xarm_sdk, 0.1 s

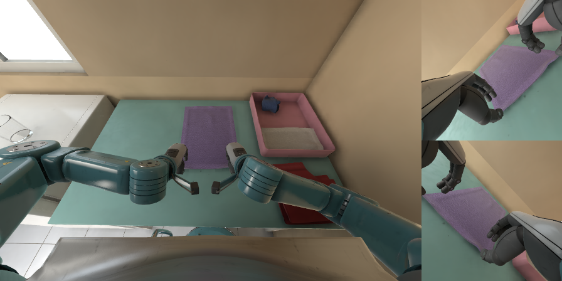R 367 -71 881, 10 0 -99, 99 8 10, 28, tips 16 26 123, 21 68 124, 4 70 125. L 363 97 882, 10 -1 -100, -99 6 -10, 29, tips 15 -25 124, 21 -68 125, 4 -69 125. Base. Head 0 55. Camera 147 0 1333, 57 0 -82, 0 -100 0
right.set_servo_cartesian([366.6, -71.2, 881.3, 174.0, 0.4, 94.7])
right.set_gripper_position(252)
right.move_thumb(15.6, 25.6, 123.4)
right.move_index(20.8, 68.1, 124.5)
right.move_middle(4.3, 70.1, 124.7)
left.set_servo_cartesian([362.5, 97.3, 882.1, -174.4, 0.0, -93.4])
left.set_gripper_position(253)
left.move_thumb(15.3, -25.3, 123.8)
left.move_index(20.8, -68.5, 124.7)
left.move_middle(4.1, -69.2, 124.6)
base.move(0.0, 0.0, 0.0)
head.move(0.0, 54.9)

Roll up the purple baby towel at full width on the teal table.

right.set_servo_cartesian([366.6, -70.7, 881.8, 174.0, 0.4, 94.8])
right.set_gripper_position(219)
right.move_thumb(15.6, 30.6, 123.4)
right.move_index(20.8, 66.1, 124.5)
right.move_middle(4.4, 69.1, 124.7)
left.set_servo_cartesian([363.1, 97.3, 882.6, -174.2, 0.0, -93.4])
left.set_gripper_position(284)
left.move_thumb(15.2, -23.0, 124.0)
left.move_index(20.8, -70.3, 124.9)
left.move_middle(4.1, -70.1, 124.9)
base.move(0.0, 0.1, 0.0)
